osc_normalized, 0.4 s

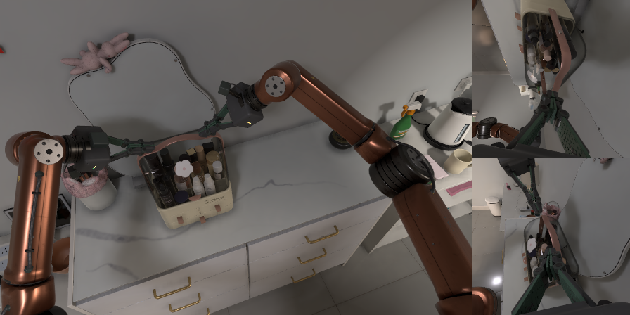R 735 57 392, 32 67 -67, 93 -8 37, 0. L 736 224 391, 30 -75 -60, 93 7 37, 0. Camera 167 126 969, 60 -16 -78, -32 -95 -5

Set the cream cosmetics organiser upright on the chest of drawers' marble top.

[-0.172, -0.475, -0.244, -0.184, -0.273, -0.065, 1.00, -0.177, 0.476, -0.239, 0.241, -0.273, 0.095, 1.00]
